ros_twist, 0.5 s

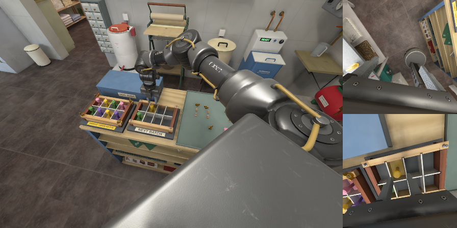R 640 -279 995, 0 0 -100, -75 -66 0, 37. L 415 482 1358, 0 0 -100, 0 -100 0, 110. Base. Head -36 53. Camera 112 -43 1607, 49 -36 -80, -59 -81 0

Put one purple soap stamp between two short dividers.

right_twist: {linear: {x: -0.202, y: -0.161, z: 0.033}, angular: {x: 0.00, y: 0.01, z: -0.04}}
right_gripper: {position: 0.037}
left_twist: {linear: {x: 0.000, y: 0.000, z: 0.000}, angular: {x: 0.00, y: 0.00, z: 0.00}}
left_gripper: {position: 0.110}
cmd_vel: {linear: {x: 0.000, y: 0.000}, angular: {z: 0.000}}
head: {pan: 0.00, tilt: 0.00}
